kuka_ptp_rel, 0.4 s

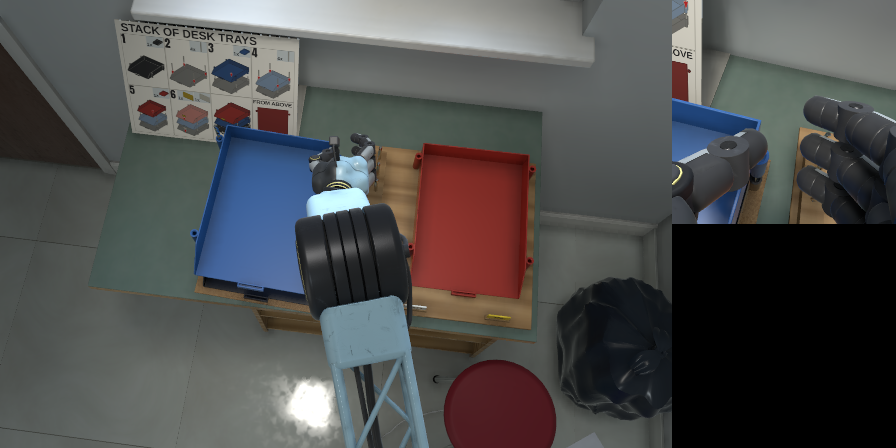R joints -24 64 -3 95 22 -31 75, 897 268 220, 77 8 -63, 19 -98 11, 24, tips 0 -25 176, 30 23 178, 0 23 178, -30 22 178. Torso joints 751. Camera 283 157 1522, 33 7 -94, 21 -98 0

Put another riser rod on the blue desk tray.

PTP_REL {A1 2.98, A2 5.36, A3 -0.64, A4 -1.49, A5 -0.14, A6 -3.42, A7 2.86}
GRIP(24.3)
SET_torso({t1 1.0})
